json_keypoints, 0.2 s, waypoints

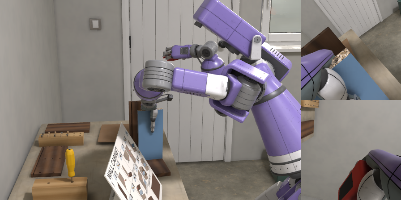R 539 -323 391, 67 -66 -34, 74 66 17, 35, tips 3 22 122, 21 69 125, 5 75 126, -14 65 122. L 477 59 162, -2 1 -100, -49 87 1, 13, tips 15 -27 125, 20 -56 125, 4 -54 124, -12 -52 121. Base. Camera -208 1560 791, 40 -87 -29, -91 -42 -1
{"right": {"points": [459.3, -243.0, 431.6, 519.3, -340.6, 386.6, 559.7, -304.6, 395.8], "thumb": [3.5, 21.7, 122.5], "index": [21.3, 68.5, 125.0], "middle": [5.4, 74.5, 125.8], "ring": [-14.3, 65.5, 121.6]}, "left": {"points": [479.3, 58.4, 281.9, 469.2, 73.4, 162.2, 485.1, 45.0, 161.7], "thumb": [15.4, -27.5, 125.2], "index": [19.6, -55.9, 125.1], "middle": [3.8, -54.1, 124.3], "ring": [-11.9, -51.8, 121.1]}, "base": [0.0, 0.0, 0.000]}

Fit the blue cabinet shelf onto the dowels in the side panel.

{"right": {"points": [460.1, -242.2, 432.4, 525.3, -335.2, 388.6, 555.2, -308.5, 395.4], "thumb": [11.2, 69.7, 99.6], "index": [20.0, 40.2, 113.2], "middle": [4.8, 54.9, 119.1], "ring": [-11.7, 60.3, 119.6]}, "left": {"points": [476.6, 61.7, 278.9, 467.0, 77.3, 159.0, 484.2, 46.3, 158.8], "thumb": [15.3, -26.3, 124.9], "index": [19.6, -56.9, 125.1], "middle": [3.8, -56.1, 124.3], "ring": [-11.9, -53.8, 121.1]}, "base": [0.5, 0.3, 0.000]}
